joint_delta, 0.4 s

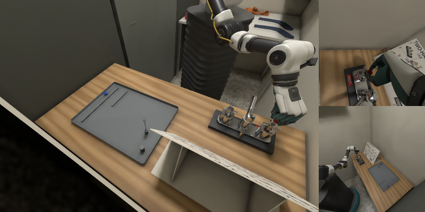R joints 46 -3 60 -8 -69 8, 675 -214 144, 0 -1 -100, 99 -11 0, 7, tips 15 31 124, 15 61 126, 7 44 63, -10 42 56, -22 42 51. Torso joints 448. Base. Camera 809 -699 589, -62 20 -76, 35 93 -4

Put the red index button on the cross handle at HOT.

R498500497499503503493t501511497i502489497m500500500r500500500l500500500
